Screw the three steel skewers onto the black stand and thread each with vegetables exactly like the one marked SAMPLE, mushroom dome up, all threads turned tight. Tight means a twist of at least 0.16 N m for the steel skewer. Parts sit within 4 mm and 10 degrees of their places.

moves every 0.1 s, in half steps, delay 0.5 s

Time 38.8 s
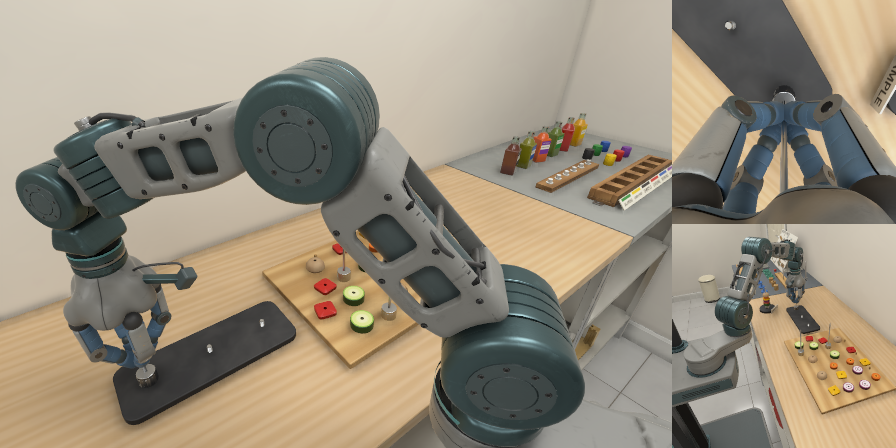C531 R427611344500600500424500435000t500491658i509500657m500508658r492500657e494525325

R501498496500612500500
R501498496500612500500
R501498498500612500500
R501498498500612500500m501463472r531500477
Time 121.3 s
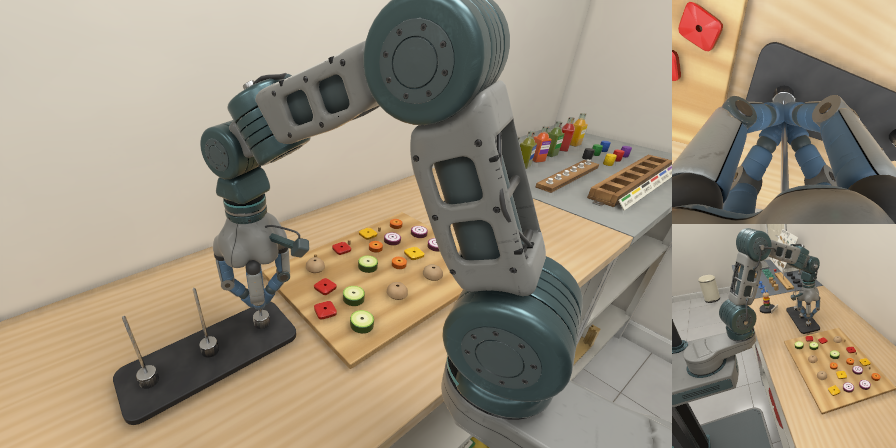C531 R466610372500600500401500488000t500492657i508500657m500509658r491500657e519513336

R500502500498612499500
R500502500498612499500
R500504500500612500500
R500504500500612500500
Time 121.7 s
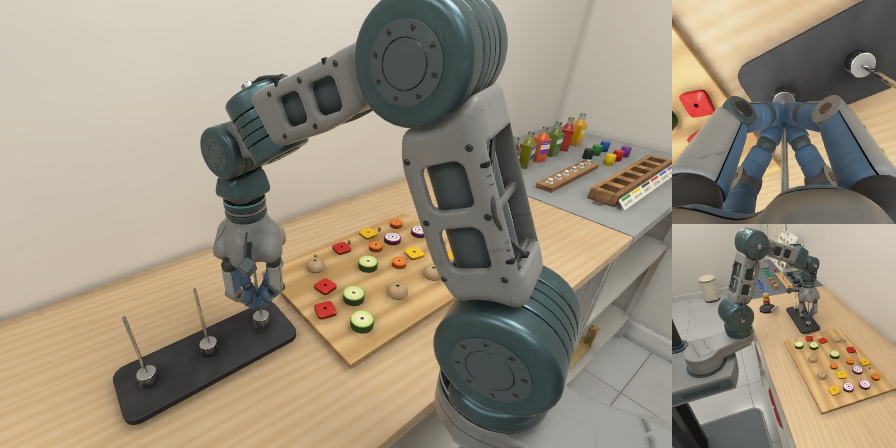C531 R465610372499600500424499566000t500492657i508500657m500509658r491500657e518513333

R500502500500612500500
R500502500500612500500
R500504500500612500500
R500504500498612499500
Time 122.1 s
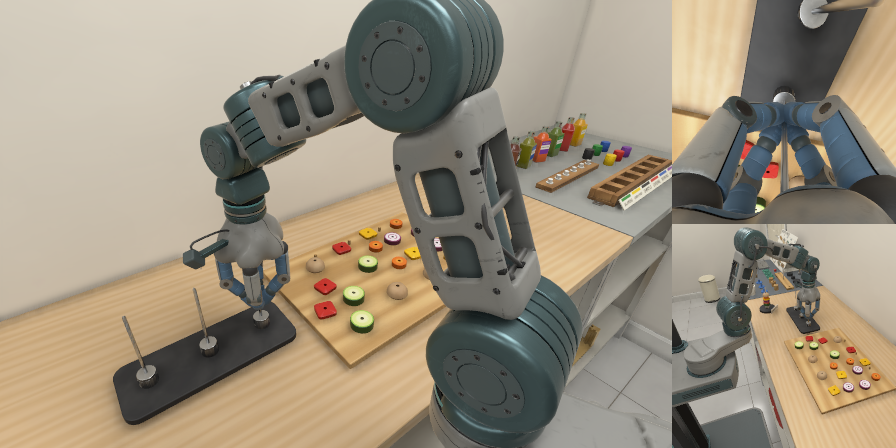C531 R465610372500600500497500600000t500492657i508500657m500509658r491500657e516513331

R500504500498614499500
R500504500500610500500
R501502498500594500500
R501504498500568500500t500518489i474500482m500472481r525500483
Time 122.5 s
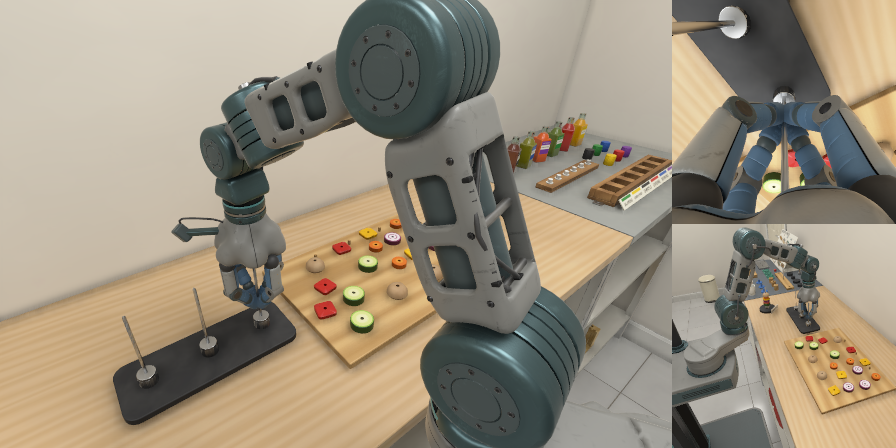C531 R465610372500600500571500570000t500492657i508500657m500509658r491500657e514513328

R501504498501514498500t500506497i491500495m500490495r509500495
R501504498501460498500t500499500i501500500m500501500r499500500
R500504500500420500500t500497500i503500500m500503500r497500500
R501504498498396499500t500495500i505500500m500505500r495500500
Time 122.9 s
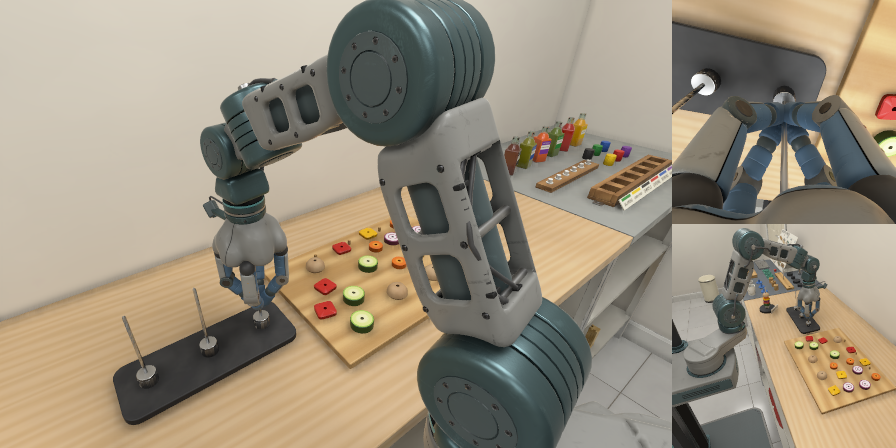C531 R465610372500600500600500498000t500492657i508500657m500509658r491500657e512514327

R501502498498388499500t500489499i510500499m500511498r489500499
R500500500500388500500i510500500m500509499r491500500e505498504
R501498503499388502500t500495500i506500500m500505499r495500500
R500500500500388500500i501500501
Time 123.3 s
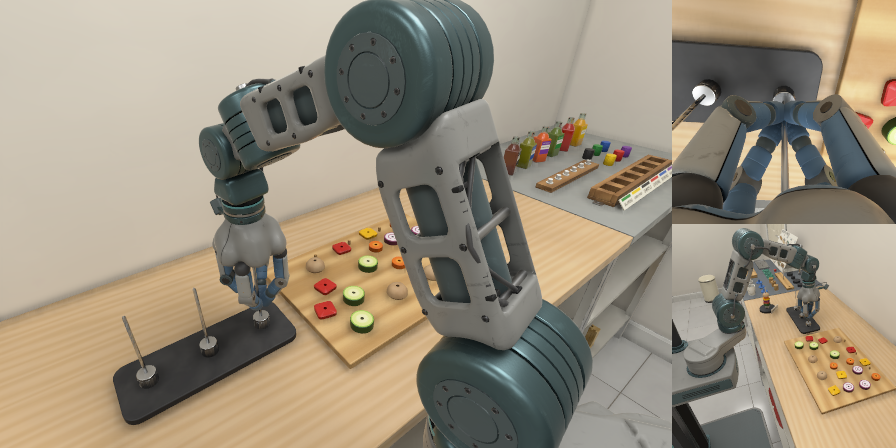C531 R465610372500600501600500499001t500490658i510500658m500511659r490500657e512514326

R500500500500388500500i499500500
R500500500500388500500
R500500500500388500500m500499500
R502500501500390500500
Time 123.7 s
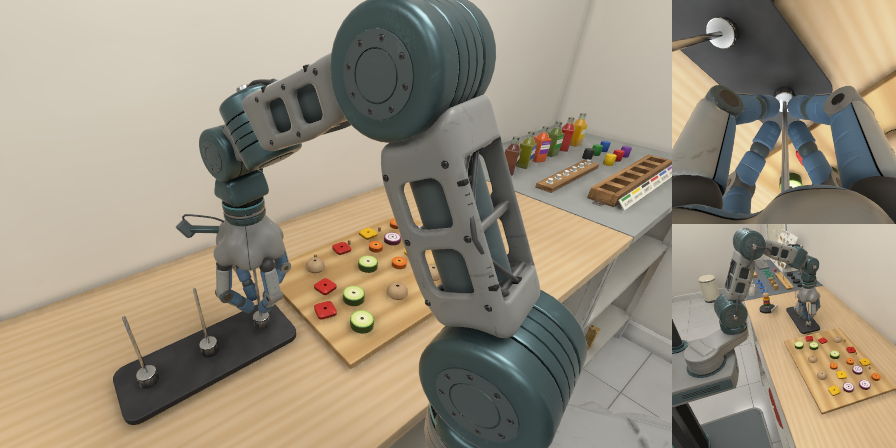C531 R465611372500600500568500573021t500480657i519500657m500520658r480500657e513514328

R500500500500390500500
R500500500498388499500
R500500500498388499500
R500500500500388500500
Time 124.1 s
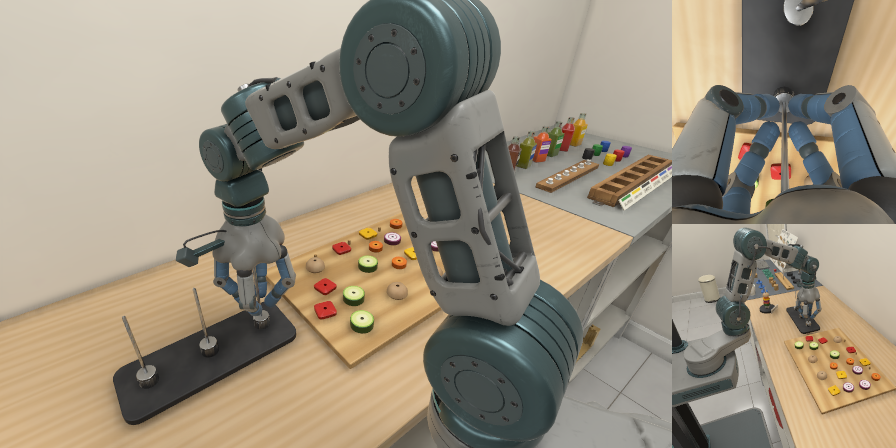C531 R465611372500600500492500600021t500480657i519500657m500520657r480500657e515513330

R500500500500388500500
R500500500500390500500
R502500501500390500500
R502500501500388500500
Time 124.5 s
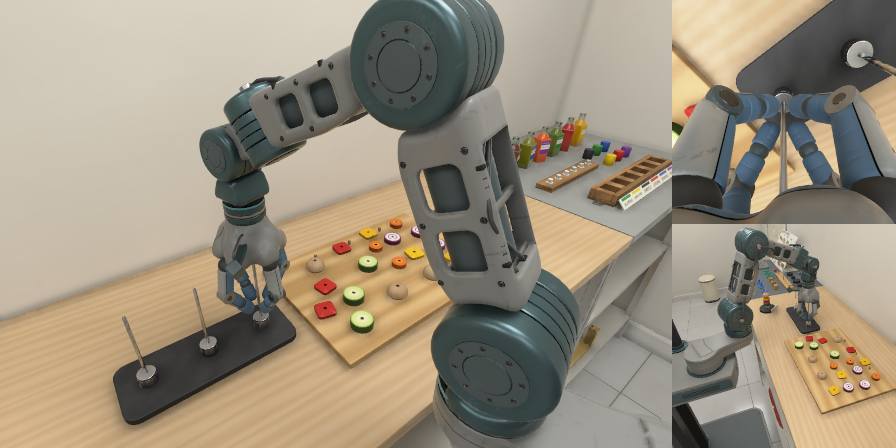C531 R465611372500600500421500561020t500480657i519500657m500519657r480500657e517513333

R500500500500388500500
R500500500500388500500
R500500500500388500500
R500500500500390500500
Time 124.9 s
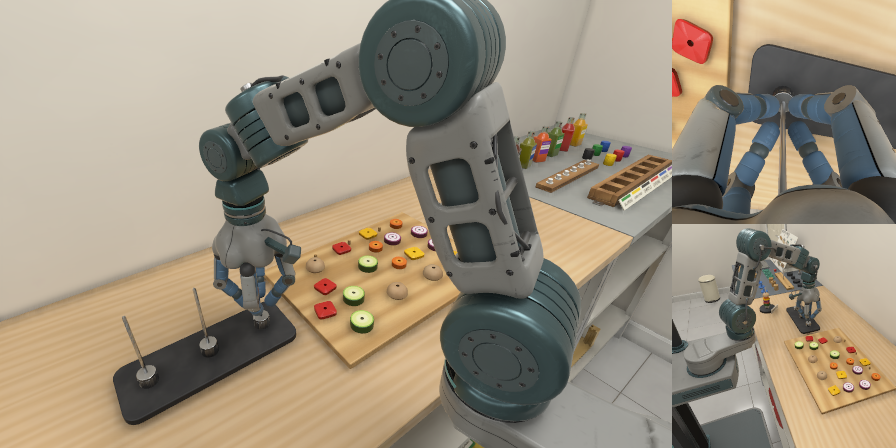C531 R465611372500600500402500483020t500480657i519500657m500519657r480500657e519513336

R500500500500390500500
R500500500500388500500
R500498500499388502500
R500498500499392502500t500505500i495500500m500495500r504500500
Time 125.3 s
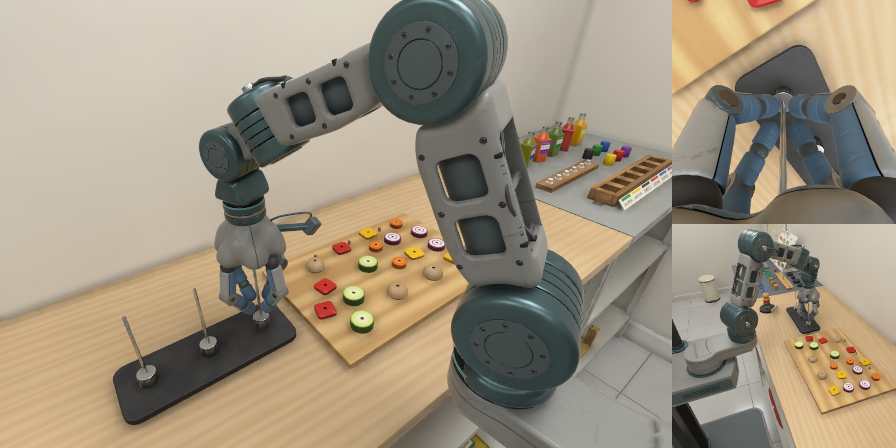C531 R465611372500600500447500415020t500480657i519500657m500519657r480500657e520513338

R500500500500408500500
R500500500500428500500t500505500i495500500m500495500
R500500500500458500500t500505500i495500500m500495500r504500500
Rt500505500i495500500m500495500r504500500
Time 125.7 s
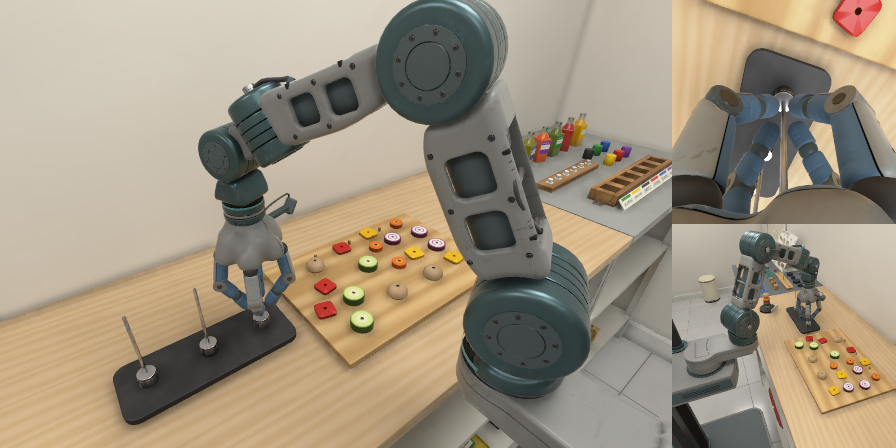C531 R465611372500600500527500404020t500480657i519500657m500519657r480500657e522514341

Rt500505500i495500500m500495500r504500501
Rt500506500i495500500m500495500r504500501
R500500500500506500500t500501499i498500499m500494499r505500500
R500500500500528500500t500500499m500498499r507500499
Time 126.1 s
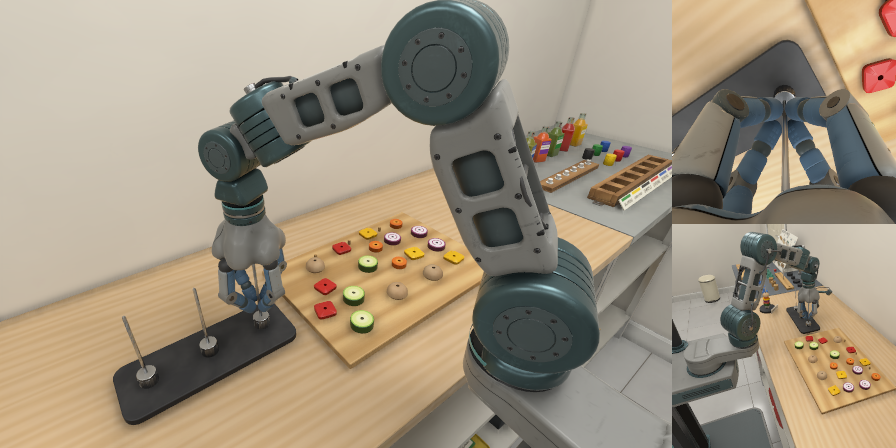C531 R465611372500600500578500437010t500486658i514500657m500515658r484500657e523515342

R500502500500556500500t500504498i496500498m500496498r504500498
R500500500500584500500t500513494i484500491m500483490r516500490
R500500500500602500500t500521488i472500482m500471481r528500481
R501500498500610500500t500525483i465500474m500464472r533500474e488494485
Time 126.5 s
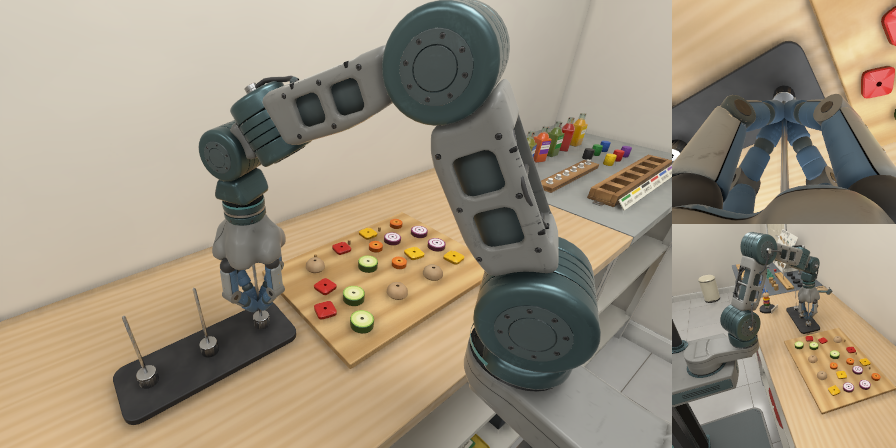C531 R465611372500600500579500439002t500490659i511500658m500511659r487500659e524515342

R501500498500612500500r532500476
R499498497500612500500t500524484i467500475
R499498497500610500500
R498498499500610500500
